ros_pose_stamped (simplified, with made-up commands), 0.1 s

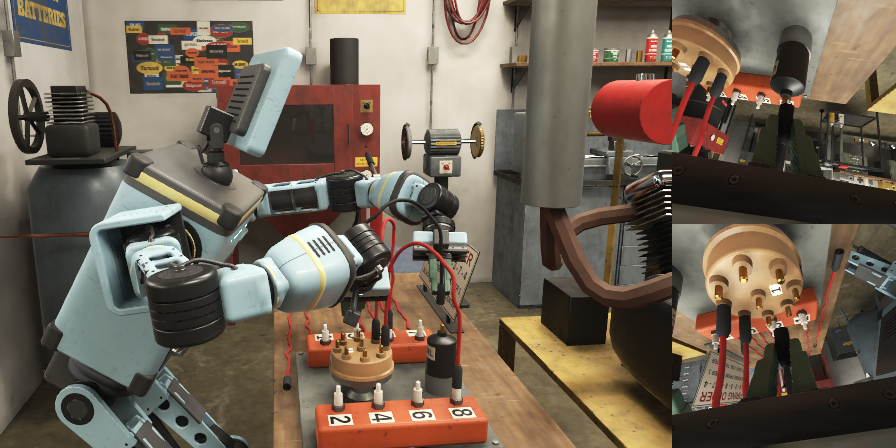R 431 -214 992, -12 67 -73, -99 -16 1, 14. L 609 -125 1006, -3 -69 -72, 100 -3 -1, 14. Base. Camera 468 -1317 1407, -6 97 -22, 100 6 -1
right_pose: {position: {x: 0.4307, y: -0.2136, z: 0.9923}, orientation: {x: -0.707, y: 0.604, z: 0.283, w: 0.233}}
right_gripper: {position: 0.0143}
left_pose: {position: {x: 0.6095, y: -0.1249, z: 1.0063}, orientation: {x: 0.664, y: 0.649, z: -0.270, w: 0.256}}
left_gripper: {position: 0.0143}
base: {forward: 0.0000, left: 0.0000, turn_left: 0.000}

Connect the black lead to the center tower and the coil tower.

right_pose: {position: {x: 0.4442, y: -0.2141, z: 0.9849}, orientation: {x: -0.704, y: 0.601, z: 0.291, w: 0.241}}
right_gripper: {position: 0.0003}
left_pose: {position: {x: 0.6076, y: -0.1616, z: 1.0046}, orientation: {x: 0.660, y: 0.647, z: -0.276, w: 0.266}}
left_gripper: {position: 0.0003}
base: {forward: 0.0000, left: 0.0001, turn_left: 0.000}
